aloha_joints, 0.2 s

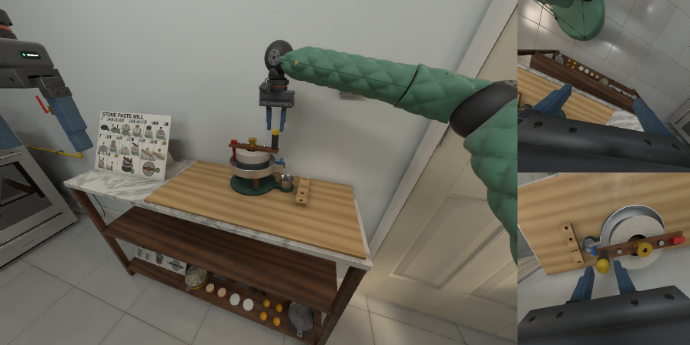R joints 109 27 -86 92 -73 101 -98, 773 -13 268, 0 0 -100, 25 97 0, 36. L joints 156 74 -108 135 136 -110 66, 376 347 354, 0 0 -100, 0 100 0, 110. Torso joints 443. Camera 150 9 446, 86 5 -51, 6 -100 0
[2.722, 1.297, -1.877, 2.349, 2.369, -1.913, 1.147, 1.00, 1.897, 0.467, -1.508, 1.604, -1.274, 1.760, -1.711, 0.33, 0.443]

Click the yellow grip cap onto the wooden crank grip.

[2.723, 1.298, -1.877, 2.349, 2.369, -1.913, 1.147, 1.00, 1.922, 0.463, -1.487, 1.606, -1.249, 1.784, -1.694, 0.33, 0.443]
